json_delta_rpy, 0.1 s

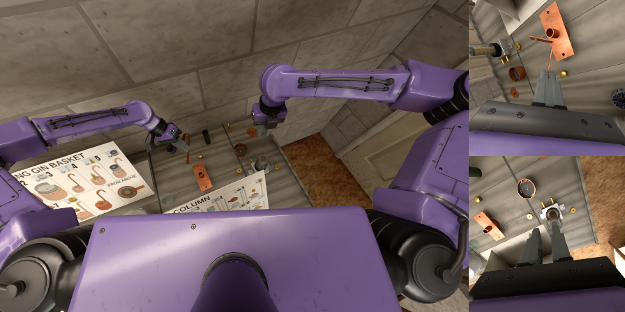R 420 -119 282, 0 0 -100, 10 -100 0, 20. L 421 190 169, -20 -50 -84, 22 82 -53, 0. Base. Head -2 66. Camera 111 -3 757, 41 -2 -91, -4 -100 0

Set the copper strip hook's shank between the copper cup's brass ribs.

{"left": {"position": {"x": 7.6, "y": -22.4, "z": 0.0}, "rotation": {"roll": -2.8, "pitch": -4.0, "yaw": -3.0}, "grip": 0.01}}
